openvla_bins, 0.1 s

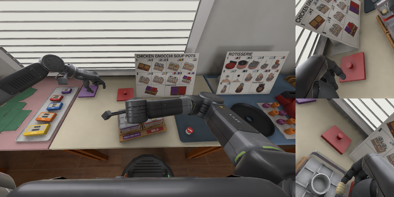R -73 80 528, -1 61 79, -21 -77 60, 11, tips 15 29 124, 15 65 126, 6 44 66, -10 41 60, -21 40 54. L -293 -55 582, 0 61 79, -86 40 -31, 33, tips 15 -13 124, 15 -80 125, 6 -43 74, -10 -41 66, -21 -39 60. Base. Head -1 50. Camera 587, 0 -62 -79

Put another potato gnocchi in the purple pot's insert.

128 132 134 128 128 128 0 128 128 128 128 128 128 128 128 128 128 128 128 128 128 128 128 128 128 128 128 128 89 128 128 128 128 128 128 128 128 128 128 128 128 128 128 128 128 128 128 128 128
